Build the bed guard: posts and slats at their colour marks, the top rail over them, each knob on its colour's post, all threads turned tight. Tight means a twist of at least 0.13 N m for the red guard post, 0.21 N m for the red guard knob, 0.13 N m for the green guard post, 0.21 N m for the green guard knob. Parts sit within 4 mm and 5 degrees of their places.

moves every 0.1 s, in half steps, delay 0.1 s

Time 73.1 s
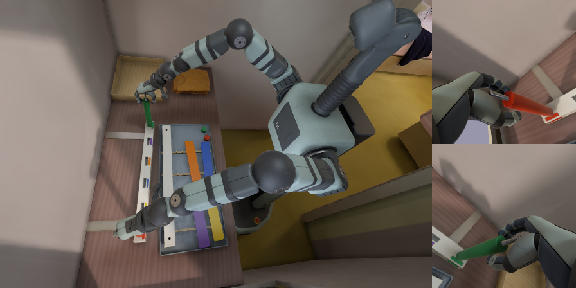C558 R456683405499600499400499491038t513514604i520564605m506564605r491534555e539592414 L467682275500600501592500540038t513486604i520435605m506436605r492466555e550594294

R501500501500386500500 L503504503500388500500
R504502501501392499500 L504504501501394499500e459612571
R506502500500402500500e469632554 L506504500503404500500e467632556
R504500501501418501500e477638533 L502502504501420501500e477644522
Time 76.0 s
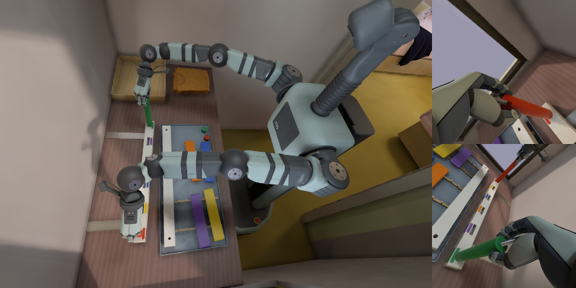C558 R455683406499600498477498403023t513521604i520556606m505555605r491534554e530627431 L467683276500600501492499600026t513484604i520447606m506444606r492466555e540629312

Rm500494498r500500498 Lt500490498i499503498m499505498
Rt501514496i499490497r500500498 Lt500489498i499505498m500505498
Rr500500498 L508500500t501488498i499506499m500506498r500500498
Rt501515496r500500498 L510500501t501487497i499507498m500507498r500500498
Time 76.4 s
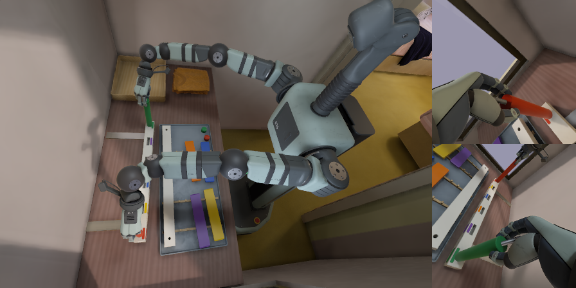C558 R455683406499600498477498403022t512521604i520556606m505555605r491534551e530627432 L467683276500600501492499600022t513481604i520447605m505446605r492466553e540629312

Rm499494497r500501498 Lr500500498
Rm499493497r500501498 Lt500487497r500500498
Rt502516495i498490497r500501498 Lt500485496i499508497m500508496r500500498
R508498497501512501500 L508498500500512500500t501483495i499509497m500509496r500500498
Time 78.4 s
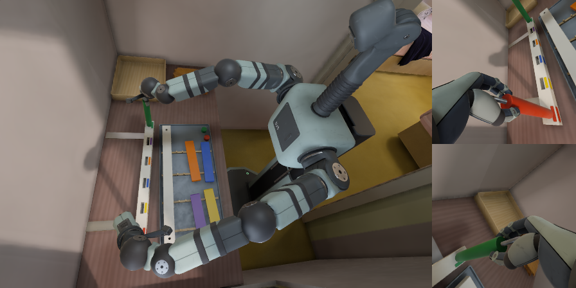C558 R456684406499600500466500594021t512521604i520555606m505554605r491536546e534613390 L467682277499600501561501421021t514480604i520447605m505447605r492464547e549620272

hold
R507500501500500500500
hold
L507498501500500500500
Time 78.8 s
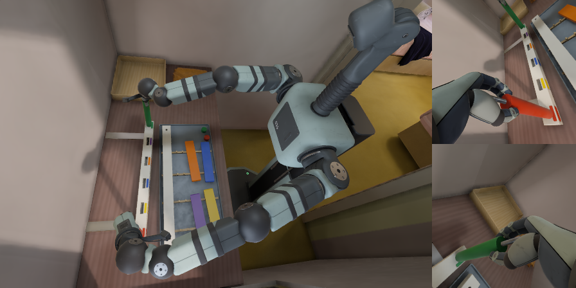C558 R456684406500600500471500596021t512521604i520555606m505554605r491536546e533619388 L467682276500600501557501418021t512480604i520447605m505446605r492464547e549626272

hold
hold
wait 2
L506498503500500500500
hold
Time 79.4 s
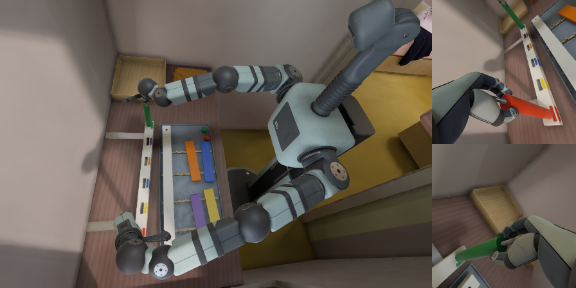C558 R456684405500600500471500596021t512521604i520555606m505554605r491536546e533619388 L467682276500600501556501417021t512480604i520447605m505446605r492464547e549626272

hold
Lt501483495m500511495
Rt502513497i499492498m500495498 L507498501t501489497i499506498m500507497
R504500501499498501500t501503500i500498500m500499500 L507498498499498501500t500497500i500501500m500502500
Rt500499500i500501500m500501500 L507498495497496500500t500501500i500499500m499500500
R504500501500496500500 L506498497499496499500m500499500
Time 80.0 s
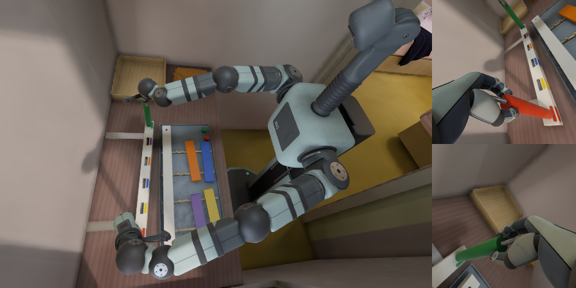C558 R456684405499600500471500596022t512521604i521556606m505554605r491536546e533619388 L467682276499600501557502418022t512480604i521446605m506445605r492464547e549626272

R503500500499496499500t500500499i500501500m500501500 L504500498500496500500t500501500i499500500
R503498500500496500500t500499500i500501500m500501500 L504500498500496500500t500502500m500500499
R503498503500490500500t500496500i500503500m500504500 L506498500500490500500t500504500i500498500m500497500
R502498504500470500500t500493500i499508499m500508500r500499503 L506500503500470500500t500506500i500492499m500491499r500501503
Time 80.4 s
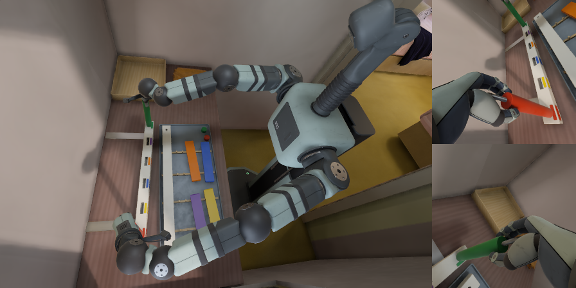C558 R456684405500600499468501595025t512520604i521558606m505556605r491536546e533618388 L467682276499600501559501419026t512481604i521443606m505443606r492464547e549625272

R503498506500446500500t501495500i499507499m501510499r500498505 L504498504500446500500t500504500i499491499m500492500r500501504
R504496504499418501500i499504499m501505500r500498506 L506496505500420500500m500495500r500501504
R506496503499400501500i500501500r500499505 L506494505500400500500t501500500i499498500m500499500r500501505e508398556
R506498503499390501500r500499504 L507496504500390500500i500501500r500501504
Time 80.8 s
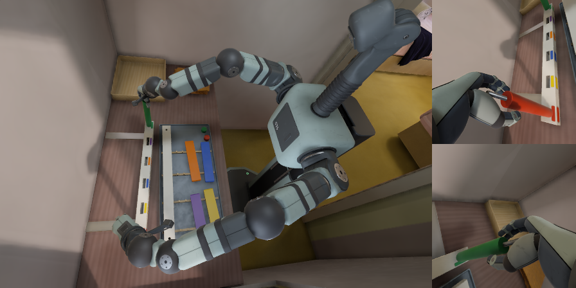C558 R455684405500600500436500577039t512514604i520565605m505565605r491534551e535603396 L467683276500600501584501445039t512486604i520435605m505435605r492465550e551608274

R504500501500384500500 L504498501500386500500r500501504
R501500501500382500500 L501502501499384499500r500500502
R499500501500382500500t500501500 L499502501499384499500
R500500503499382501500 L500502503500384500500
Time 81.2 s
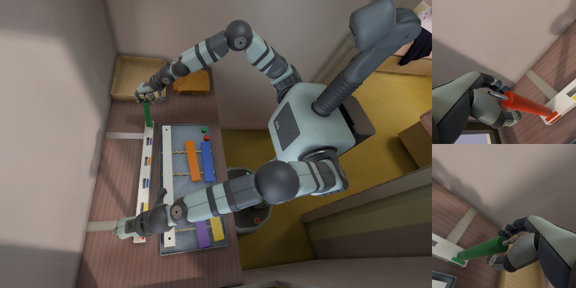C558 R456683404499600499400499506039t512514604i520565605m506565605r491533555e539592413 L468682276500600501597500523038t513486604i520435605m505435605r492467555e552594289

R502500504499382501500 L500500503500384500500
R503500503500390500500 L503502503500390500500
R504502501503396500500e469610551 L504504501501398499500e459614574
R504502501503410500500 L504504501503410500500e467632559
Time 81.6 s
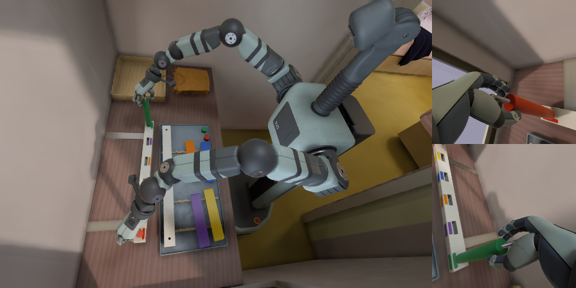C558 R455683404499600498428498431038t512514604i520565605m506565605r491533555e535602427 L467682275500600500549500587038t513486604i520435605m505435605r492466555e545604305

R503500503501422501500e472638515 L502502504501424501500
R507500504500448500500 L506502505500448500500
R509498503499476499500
R510496498 L511496500500494500500
